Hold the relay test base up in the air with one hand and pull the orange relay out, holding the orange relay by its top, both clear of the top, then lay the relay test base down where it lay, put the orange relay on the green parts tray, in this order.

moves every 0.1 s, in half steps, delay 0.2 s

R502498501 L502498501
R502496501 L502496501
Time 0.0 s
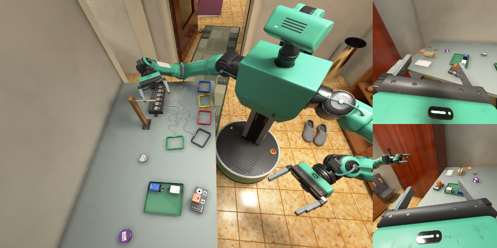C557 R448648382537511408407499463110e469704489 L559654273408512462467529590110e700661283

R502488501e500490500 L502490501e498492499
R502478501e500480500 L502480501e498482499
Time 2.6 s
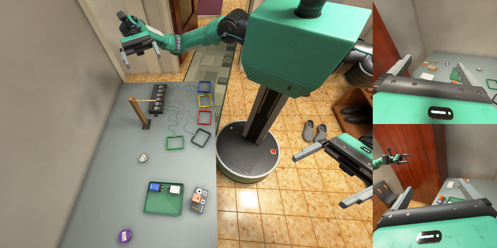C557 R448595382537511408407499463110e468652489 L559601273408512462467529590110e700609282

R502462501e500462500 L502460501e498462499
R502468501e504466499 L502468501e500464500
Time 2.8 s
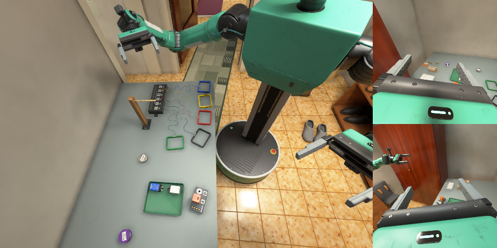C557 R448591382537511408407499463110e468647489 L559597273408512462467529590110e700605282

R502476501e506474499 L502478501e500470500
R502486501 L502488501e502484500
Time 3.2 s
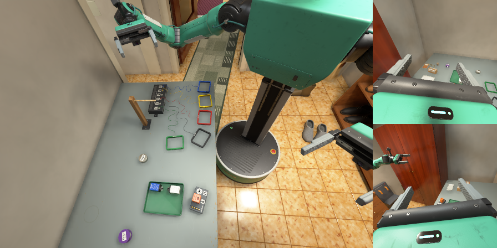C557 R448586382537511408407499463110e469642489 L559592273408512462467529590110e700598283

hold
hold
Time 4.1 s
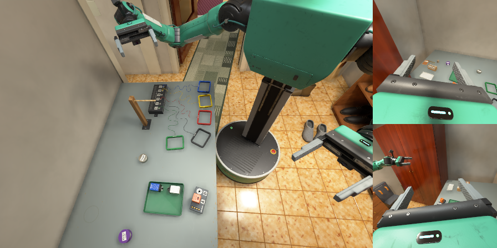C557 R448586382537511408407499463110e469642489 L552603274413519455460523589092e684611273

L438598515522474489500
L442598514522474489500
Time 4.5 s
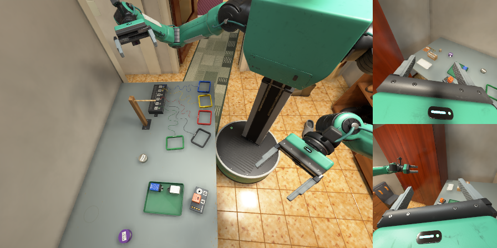C557 R448586382537511408407499463110e469642489 L538625276425535444445512582092e657630269

L442598514522474489500
R504498501 L442598514522474489500
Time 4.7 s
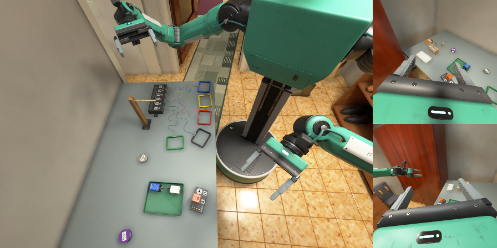C557 R448586382537511408407499463110e469642489 L531636277432543440437508577092e645638270

L442596514522476489500
L442598516522476489500
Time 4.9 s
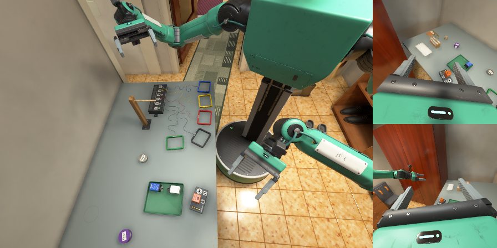C557 R448586382537511408407499463110e469642489 L524648278440551438430505571092e634644273

L444596515522476489500
L444598515520476491500
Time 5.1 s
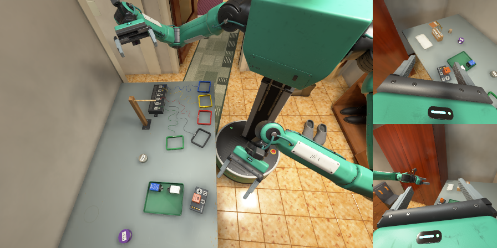C557 R448586382537511408407499463110e469642489 L517659279449559437424502564092e624650278

L448594514520476491500
L452592513519478492500
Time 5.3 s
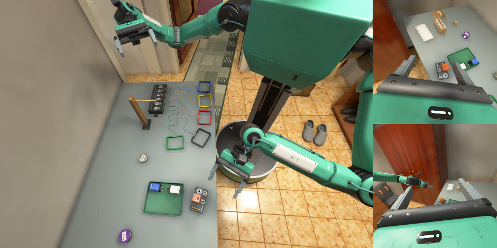C557 R448586382537511408407499463110e469642489 L510670281457566438418500557092e615654283

L453590511517480492500
L457590510517482492500
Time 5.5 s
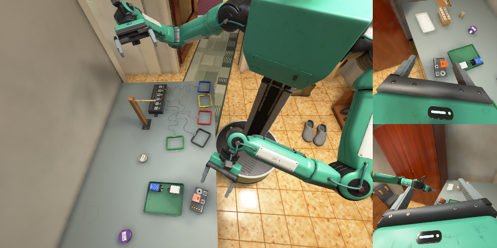C557 R448586382537511408407499463110e469642489 L504681283466572440413500549092e608657288

L462584511515484494500
L467578510513486495500
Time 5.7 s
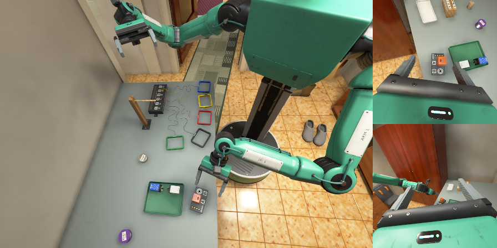C557 R448586382537511408407499463110e469642489 L499691284473577442409500542092e601660294

L477556506509490496500
L486532503506494499500
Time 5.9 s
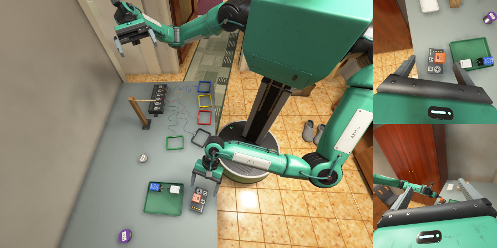C557 R448586382537511408407499463110e469642489 L494701285478581445407500537092e596661299

L496512501
L502502500
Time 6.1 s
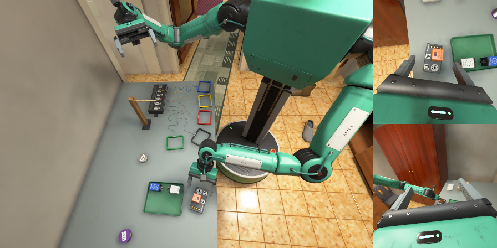C557 R448586382537511408407499463110e469642489 L492707286482583447406501533092e593662301

hold
hold
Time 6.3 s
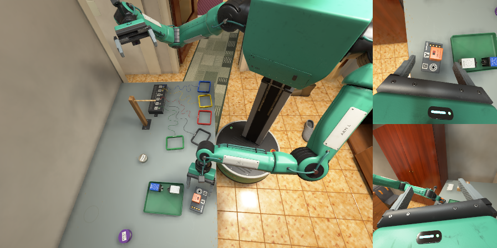C557 R448586382537511408407499463110e469642489 L491708286482583447405500533092e593662301

hold
hold
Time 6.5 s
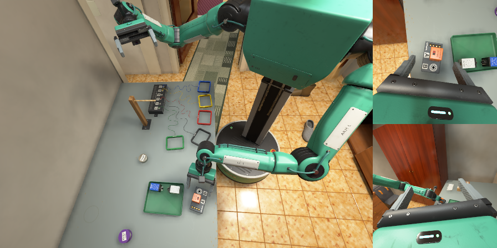C557 R448586382537511408407499463110e469642489 L491708286482583447406500533092e593662301

L504496499
hold
L504496499
hold
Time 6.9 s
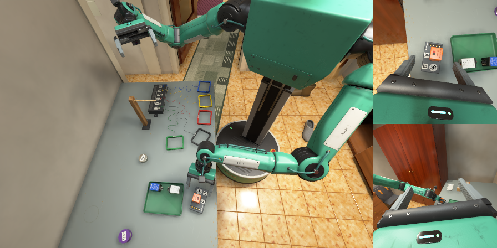C557 R448586382537511408407499463110e469642489 L491708286482583447406500533092e593662301

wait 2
L503514485500498500500
L501536471
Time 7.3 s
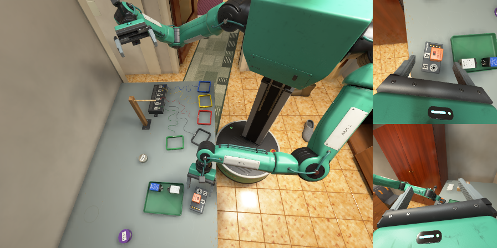C557 R448586382537511408407499463110e469642489 L492707285482583447406500533092e593662301

L500560473500498500500
L498576484
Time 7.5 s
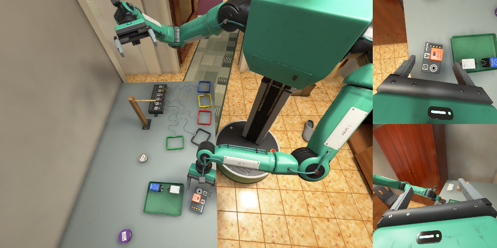C557 R448586382537511408407499463110e469642489 L492710283483583447405500532092e593662301

L498568490
L499552494
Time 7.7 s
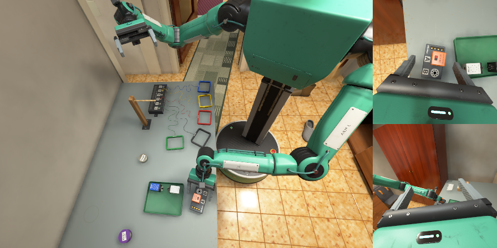C557 R448586382537511408407499463110e469642489 L491718280483583447405501531092e592663303

L501536496
L501524498
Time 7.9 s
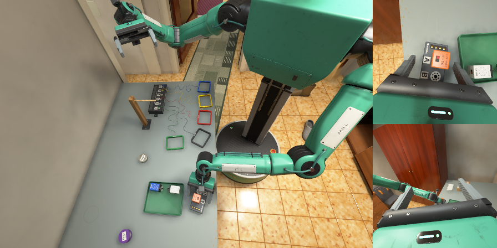C557 R448586382537511408407499463110e469642489 L491725279483583447405501531092e591664305

L502512500
hold
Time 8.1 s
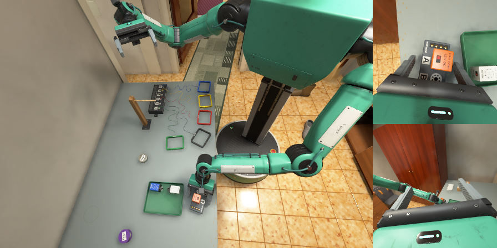C557 R448586382537511408407499463110e469642489 L490729279483583447405500531092e590664306

hold
L502496500500500502460
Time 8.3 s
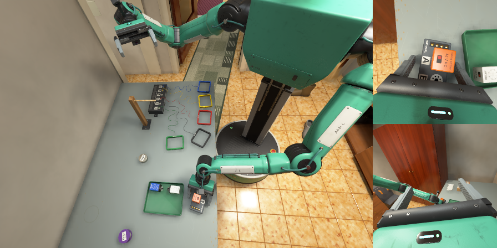C557 R448586382537511408407499463110e469642489 L490730279483583447405500531092e590664306

L502496500500500502460
L502498501500500500460
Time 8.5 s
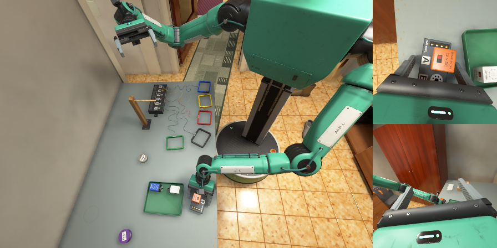C557 R448586382537511408407499463110e469642489 L490730279483583447405500531091e591664306

L502498501500500500460
L502498501500500500490
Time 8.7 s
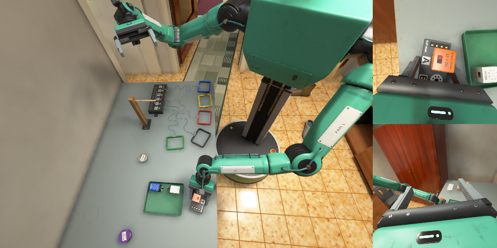C557 R448586382537511408407499463110e469642489 L490730279482583447405500531065e591664306

L502498501500500500490
L502498501500500500490
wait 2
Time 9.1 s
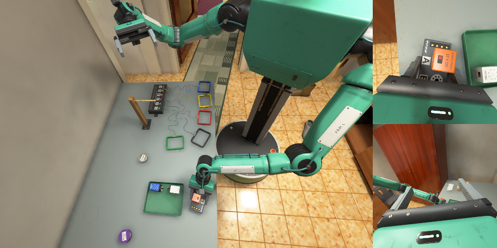C557 R448586382537511408407499463110e469642489 L490730279482583447405500531065e591664306

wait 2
R511514487501494504460 L503476503
R517534469502488508460 L504450507500502500500
R527556448505482513460 L504428509498514500500
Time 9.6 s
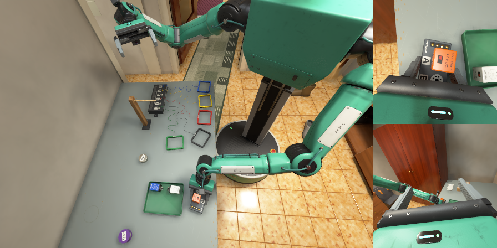C557 R449587381539512408408498461099e469642489 L491728279482583447405500531065e591664306

R534572434506478517478 L506424515494526501500
R538582427507474519500 L505442519492536502500
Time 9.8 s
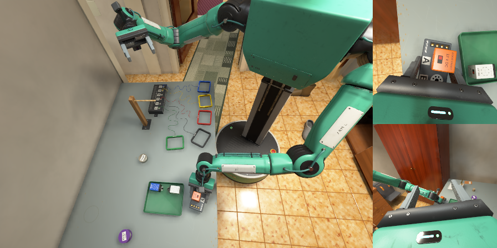C557 R451593375544515411411495455059e467642487 L491721280480583448406500535065e593663303

R538586427507472519500 L501466520490544502500
R536586428508472519500 L500476518488548503500
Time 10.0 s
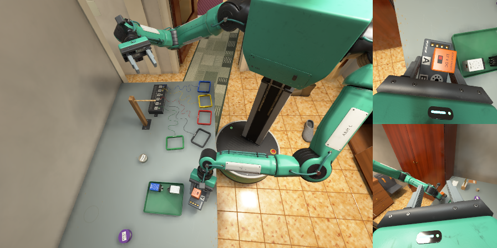C557 R454603367551520417416490446056e464641483 L491714283472581448412500548065e597662298

R536586428508474519500 L500478518490548502500
R538586427507474519500 L501478520490546502500
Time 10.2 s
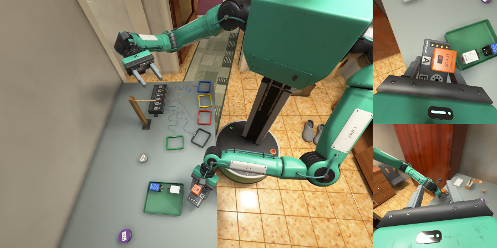C557 R458612359558526423423486437056e461642476 L490712285462578451422502563065e602661295

R536586428507472519500 L503478522490546502500
R536586428507472519500 L503480522490548502500
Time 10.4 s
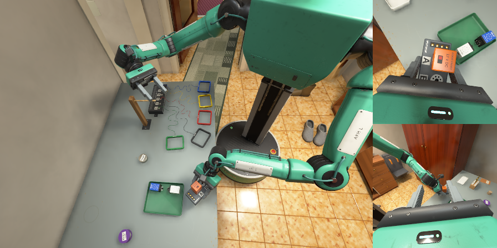C557 R462622351564532430431483429056e459645467 L490709287453576455435504576065e605659291

R536586428507472521500 L501478522490548502500
R534586428507474521500 L504478524490548502500
